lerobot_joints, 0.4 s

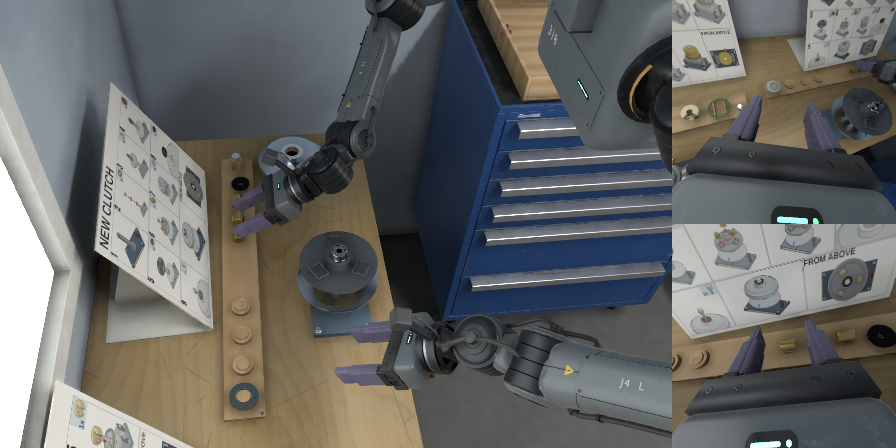R joints 49 29 -104 81 23 -51 -97, 593 -123 71, 84 2 -55, 2 -100 0, 58. L joints 58 84 -111 128 17 -23 -115, 424 286 214, 75 -33 -57, -41 -91 0, 60. Torso joints 649. Base. Camera 526 782 1073, -9 -65 -75, -99 10 3
{"right_j1.pos": 49.5, "right_j2.pos": 29.1, "right_j3.pos": -104.4, "right_j4.pos": 81.2, "right_j5.pos": 23.4, "right_j6.pos": -51.2, "right_j7.pos": -96.5, "right_grip.pos": 61, "left_j1.pos": 58.0, "left_j2.pos": 84.4, "left_j3.pos": -110.9, "left_j4.pos": 128.4, "left_j5.pos": 16.5, "left_j6.pos": -23.2, "left_j7.pos": -114.5, "left_grip.pos": 64, "t1.pos": 648.8, "forward.pos": 0.0, "left.pos": 0.0, "turn_left.pos": 0.0}

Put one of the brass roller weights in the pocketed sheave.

{"right_j1.pos": 48.8, "right_j2.pos": 27.7, "right_j3.pos": -104.2, "right_j4.pos": 78.3, "right_j5.pos": 23.3, "right_j6.pos": -50.1, "right_j7.pos": -95.9, "right_grip.pos": 54, "left_j1.pos": 58.0, "left_j2.pos": 84.4, "left_j3.pos": -110.9, "left_j4.pos": 128.4, "left_j5.pos": 16.5, "left_j6.pos": -23.2, "left_j7.pos": -114.5, "left_grip.pos": 64, "t1.pos": 648.8, "forward.pos": 0.0, "left.pos": 0.0, "turn_left.pos": 0.0}
